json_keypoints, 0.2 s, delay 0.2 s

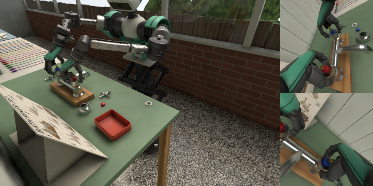R 616 -91 964, -1 0 -100, 100 5 -1, 49, tips 15 15 124, 24 79 125, 7 79 125, -10 41 63, -22 40 57. L 616 88 965, 0 1 -100, -55 83 1, 50, tips 15 -14 125, 24 -79 126, 6 -79 125, -10 -40 64, -21 -39 58. Base. Camera 943 839 1380, -61 -56 -56, -66 75 -4
{"right": {"points": [617.4, -90.9, 1083.5, 581.4, -92.8, 963.9, 650.7, -89.4, 963.2], "thumb": [15.4, 14.8, 124.2], "index": [23.5, 79.1, 125.0], "middle": [6.6, 79.2, 125.4], "ring": [-9.9, 41.3, 62.6], "little": [-21.9, 40.0, 57.2]}, "left": {"points": [615.9, 86.8, 1084.8, 597.2, 117.1, 965.0, 635.7, 59.2, 964.5], "thumb": [14.8, -14.3, 124.6], "index": [23.7, -78.7, 125.7], "middle": [6.2, -79.1, 125.1], "ring": [-9.8, -40.3, 63.7], "little": [-21.5, -39.1, 58.2]}, "base": [0.0, 0.0, 0.000]}

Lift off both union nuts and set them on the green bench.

{"right": {"points": [618.2, -90.8, 1084.3, 591.5, -68.3, 964.4, 642.1, -116.0, 964.3], "thumb": [15.3, 14.9, 124.3], "index": [23.4, 79.6, 124.8], "middle": [6.6, 79.8, 125.4], "ring": [-9.9, 41.3, 64.5], "little": [-21.6, 39.8, 58.3]}, "left": {"points": [616.5, 86.9, 1084.1, 623.8, 121.5, 964.3, 608.5, 53.8, 963.9], "thumb": [14.7, -14.6, 124.2], "index": [23.7, -79.1, 125.7], "middle": [6.2, -79.3, 125.0], "ring": [-9.8, -40.3, 65.4], "little": [-21.4, -39.2, 58.9]}}
